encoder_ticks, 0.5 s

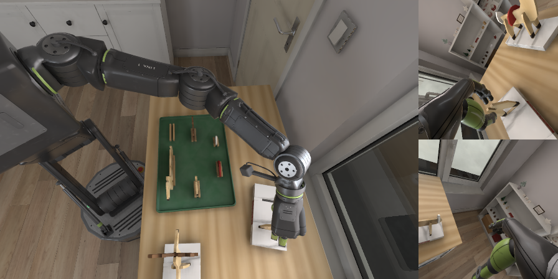R joints 88 28 -63 91 -124 96 -127, 578 -115 320, 0 0 -100, 100 0 0, 96, tips 15 -12 123, 21 106 124, 4 106 125, -13 107 122, -28 104 102. L joints 77 46 -75 44 107 -56 -70, 661 408 133, 22 16 -96, -60 80 -1, 24, tips 15 -27 125, 24 -66 126, 6 -67 125, -10 -41 63, -22 -39 57. Torso joints 452. Base. Camera 561 214 720, -35 33 -88, 65 76 3
3048,2371,1331,3085,639,3135,601,96,15,-12,123,21,106,124,4,106,125,-13,107,122,-28,104,102,2923,2567,1200,2544,3261,1410,1250,24,15,-27,125,24,-66,126,6,-67,125,-10,-41,63,-22,-39,57,452,0,0,2048

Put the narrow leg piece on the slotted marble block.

3048,2371,1331,3085,639,3135,601,96,15,-12,123,21,106,124,4,106,125,-13,107,122,-28,104,102,2962,2650,1244,2682,3295,1242,1159,25,15,-27,125,23,-66,126,6,-67,125,-10,-40,66,-21,-39,60,452,0,0,2048
